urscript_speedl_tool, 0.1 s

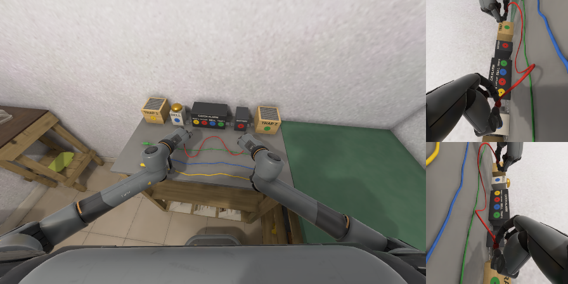R 169 530 406, 38 67 64, -74 -20 64, 2, tips 16 33 108, 25 57 109, 6 46 63, -14 43 57. L -151 532 451, -19 65 74, -80 33 -50, 1, tips 15 -34 107, 25 -57 110, 6 -45 63, -14 -43 56. Camera 1447, 0 79 62, 100 0 0

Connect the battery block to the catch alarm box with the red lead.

speedl(in_tool([-0.031, 0.068, 0.053, -0.43, 0.13, -0.37]), a=5) # right
rq_move(255) # right
set_thumb([0.000, 0.000, 0.000]) # right
set_index([0.000, 0.000, 0.000]) # right
set_middle([0.000, 0.000, 0.000]) # right
set_ring([0.000, 0.000, 0.000]) # right
speedl(in_tool([0.039, -0.149, 0.032, 0.33, 0.18, 0.61]), a=5) # left
rq_move(255) # left
set_thumb([0.000, 0.000, 0.000]) # left
set_index([0.000, 0.000, 0.000]) # left
set_middle([0.000, 0.000, 0.000]) # left
set_ring([0.000, 0.000, 0.000]) # left
